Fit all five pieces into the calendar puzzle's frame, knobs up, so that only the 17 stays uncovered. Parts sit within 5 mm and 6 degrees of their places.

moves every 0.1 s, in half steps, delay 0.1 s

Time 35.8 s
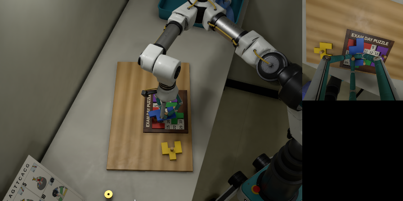C554 R515820464500600502538498592007t500491698i509506699m491506698e549753545

R538538479499536499500t500511496i483490493m517491493
R517540489499516499500t500509497i486492494m514493495
R509534498
R504520499t500509497
hold
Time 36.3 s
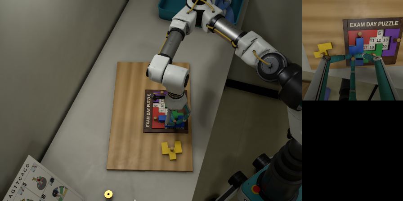C554 R522827461501600502557498582008t500491698i509506699m491506699e548755544

hold
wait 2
R503498500501500501500
R504498499
R503502497501502501500
R503506497
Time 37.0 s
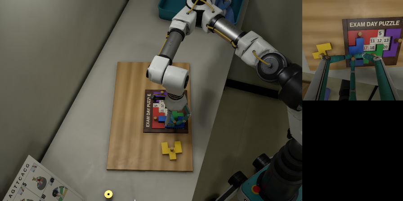C554 R522828461501600502557498582008t500491698i509506699m491506699e548755544

R503510497
R504510499
R504510499
R503510500
hold
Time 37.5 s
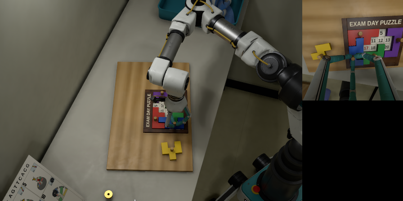C554 R522830461501600502558498581008t500491698i509506699m491506699e547756544

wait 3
R501496499t500504499i493496498m507497498
Rt500499500i500500501m500500501
R503494497i501500500m499500500
Rt500499500i501501500m499501500
Rt500498500i501501499m498501499
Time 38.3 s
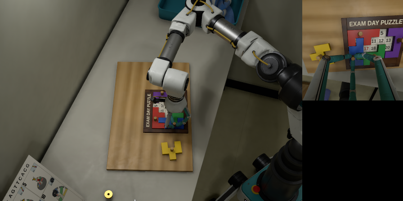C554 R522831461501600502558498581011t500489699i510507700m489507699e548756544

R501494499t500497499i502501499m498501499
R503478500t500490500i507504500m493504500
R502458496t500487501i510505501m490505501
R501442480500496500500i509504501
R498440453499492501500
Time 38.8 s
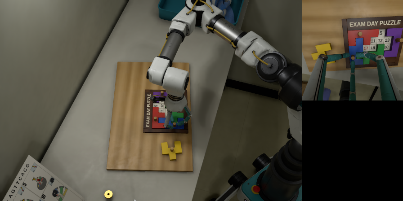C554 R522828461500600502558498581028t500479699i517511699m482511699e548755544

R492454412499484501500e425560430
R485474378499478501500t500499500
R484496371499476501500
R489512385499478501500
R496522425499486501500
